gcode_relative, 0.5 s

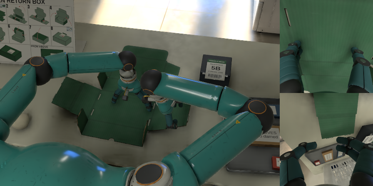R 476 -219 122, 27 -28 -92, 96 6 26, 45, tips 0 -31 130, 12 31 130, -12 31 131. L 574 -21 16, 0 -1 -100, 0 100 -1, 126, tips 0 76 145, 12 -74 146, -12 -74 146. Base. Camera -245 -333 1061, 63 21 -75, 25 -97 -6

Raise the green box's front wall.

T1 G91 G1 X-27.5 Y44.9 Z-1.2 A5.0 B11.3 C41.2 S45.2
T2 G91 G1 X-3.8 Y12.8 Z27.7 A0.0 B0.0 C0.0 S104.5
T2 M100 (thumb) 0.0 -8.5 -0.7
T2 M100 (index) 0.0 8.8 -0.7
T2 M100 (middle) 0.0 12.0 0.3
